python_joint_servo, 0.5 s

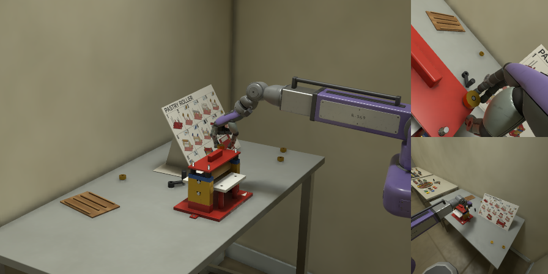R joints 10 93 92 11 -57 -18, 725 -72 1039, 0 0 -100, 100 8 0, 31, tips 16 26 122, 24 74 123, 7 71 123, -8 31 78, -18 32 71. Torso joints 712. Base. Camera 74 1976 1800, 31 -89 -32, -94 -34 1
arm.servo_j([0.172, 1.621, 0.092, 0.188, -0.993, -0.307])
arm.gripper.move(0.031)
arm.move_thumb(0.016, 0.026, 0.122)
arm.move_index(0.024, 0.074, 0.123)
arm.move_middle(0.007, 0.071, 0.123)
arm.move_ring(-0.008, 0.031, 0.078)
arm.move_little(-0.018, 0.032, 0.071)
torso.move(0.712)
base.move(0.000, 0.000, 0.000)

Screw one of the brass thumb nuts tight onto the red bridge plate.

arm.servo_j([0.144, 1.620, 0.098, 0.164, -0.989, -0.272])
arm.gripper.move(0.029)
arm.move_thumb(0.015, 0.025, 0.122)
arm.move_index(0.023, 0.070, 0.123)
arm.move_middle(0.005, 0.069, 0.123)
arm.move_ring(-0.008, 0.031, 0.077)
arm.move_little(-0.018, 0.032, 0.070)
